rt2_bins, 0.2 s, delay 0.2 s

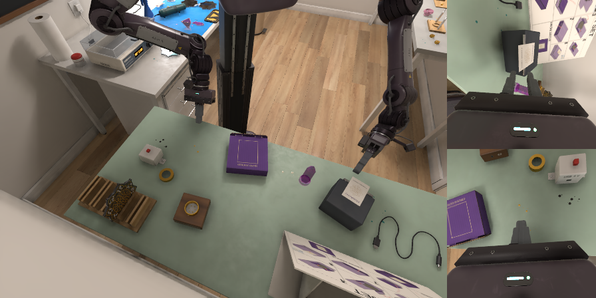R 183 -245 105, 48 -23 -84, -55 -83 -9, 0. L 550 231 94, 48 -72 -49, 18 -46 87, 24. Base. Camera 783 -311 757, -55 15 -82, 28 96 -1

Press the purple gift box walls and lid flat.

0 128 128 128 128 128 128 255 133 132 127 123 130 130 199 128 128 128
